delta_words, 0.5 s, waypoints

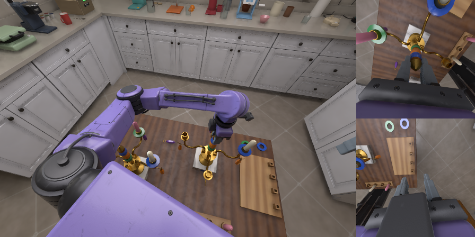R 541 402 168, 0 100 0, 100 0 -9, 41. L 159 510 267, 0 100 0, -4 0 -100, 27. Base. Head 29 54. Camera 809, 0 81 58, 100 0 0

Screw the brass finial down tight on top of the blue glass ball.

R left 1 down 10 away 19 tipaway 3 cw 3 open 39 L up 8 cw 1 open 12 B500500500 E499500
